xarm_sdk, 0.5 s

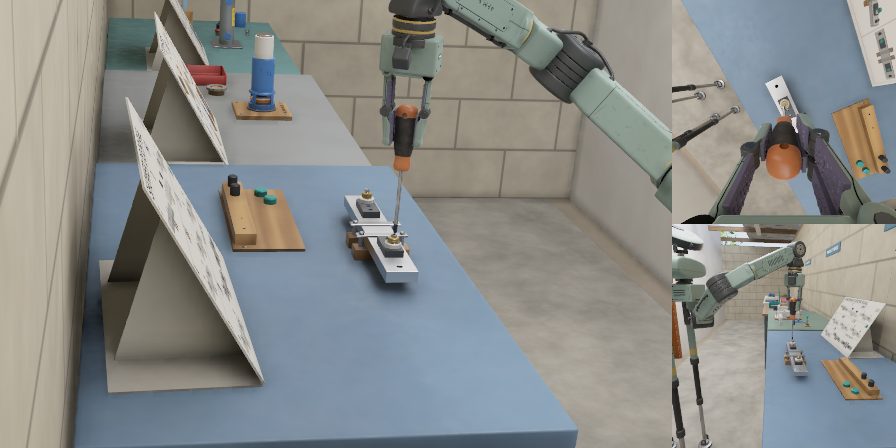R 705 -135 237, 0 0 -100, 91 -42 0, 30. Base. Camera 1107 1438 681, -18 -92 -35, -98 17 7
arm.set_servo_cartesian([704.7, -135.2, 237.1, 179.9, 0.0, 65.0])
arm.set_gripper_position(216)
base.move(0.0, 0.0, 0.0)

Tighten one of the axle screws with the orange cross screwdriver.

arm.set_servo_cartesian([702.5, -136.7, 237.5, 179.8, 0.0, 130.8])
arm.set_gripper_position(0)
base.move(0.1, -0.2, 0.0)
